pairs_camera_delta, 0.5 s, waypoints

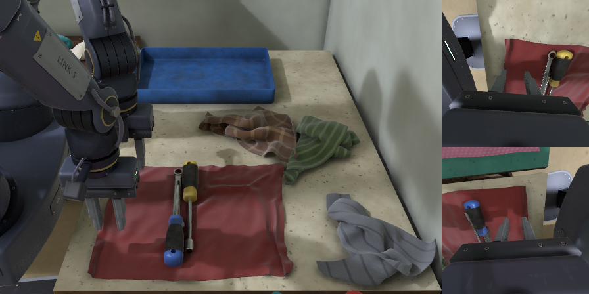R -185 123 757, 0 80 59, -100 0 1, 27. L -180 29 888, 1 81 59, 100 0 -2, 39. Base. Camera 611, 0 -81 -59

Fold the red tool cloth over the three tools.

R: position x=-6 y=+2 z=+4 rotation rx=-0.4 ry=+0.0 rz=+0.1 | L: position x=-9 y=+3 z=+1 rotation rx=+0.4 ry=+0.0 rz=+0.0
